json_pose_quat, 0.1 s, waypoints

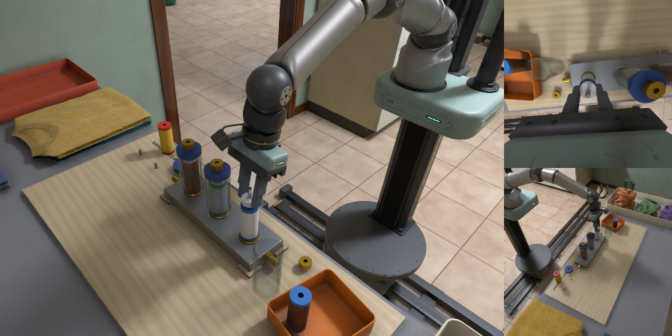R 780 38 160, 17 -1 -99, -3 -100 0, 29. Base. Camera 1174 450 688, -54 -56 -63, -73 69 1
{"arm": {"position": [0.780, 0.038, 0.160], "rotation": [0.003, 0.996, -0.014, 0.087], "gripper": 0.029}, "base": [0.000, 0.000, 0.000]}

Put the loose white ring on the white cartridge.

{"arm": {"position": [0.780, 0.038, 0.152], "rotation": [0.002, 0.996, -0.013, 0.090], "gripper": 0.020}, "base": [0.000, -0.001, 0.000]}
